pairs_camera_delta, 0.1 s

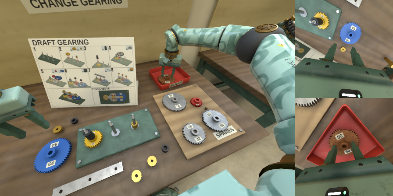R 119 -135 624, 0 66 75, -98 -15 14, 45. L -319 86 292, 0 65 76, -86 39 -34, 45. Base. Camera 412, 0 -66 -75

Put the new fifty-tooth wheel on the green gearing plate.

R: position x=+0 y=-25 z=-28 rotation rx=+0.0 ry=+0.1 rz=+0.0 | L: position x=+0 y=+0 z=+0
